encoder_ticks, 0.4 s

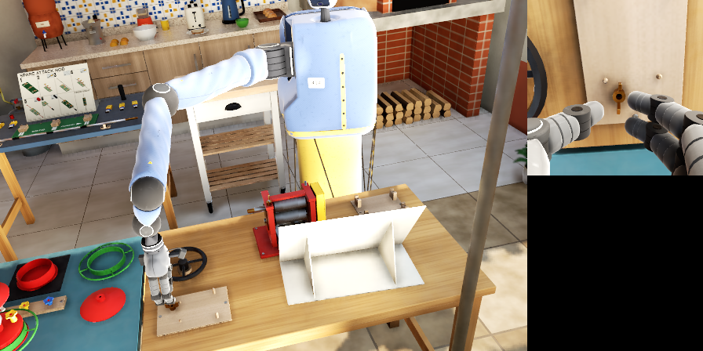R joints 97 40 -115 56 -76 15 100, 949 -542 69, 0 0 -100, 99 12 0, 23, tips 0 -24 177, 15 22 178, -15 22 178. Torso joints 657. Base. Camera 1887 -82 1039, -85 -11 -52, -7 99 -11
3150,2501,743,2681,1187,2221,3186,23,0,-24,177,15,22,178,-15,22,178,657,0,0,2048

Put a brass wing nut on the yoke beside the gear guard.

3144,2498,735,2680,1200,2224,3185,23,0,-24,177,15,22,177,-15,22,178,658,0,0,2048
